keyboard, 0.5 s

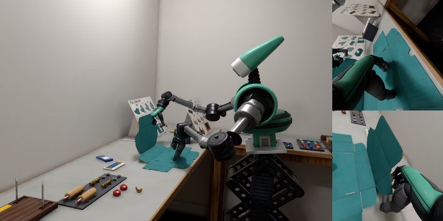R -39 370 1863, 16 98 -13, -86 8 -51, 24, tips 16 19 106, 17 73 107, 6 44 75, -10 40 66, -21 39 60. L 79 474 1646, -32 94 10, -20 4 -98, 61, tips 13 -8 124, 22 -85 125, 6 -83 125, -10 -40 65, -21 -40 59. Base. Camera 1292, 1 14 99, 100 -5 0

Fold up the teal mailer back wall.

R> d10 r4 w2 q32 j4 x1 index 0 1 1 L> x3
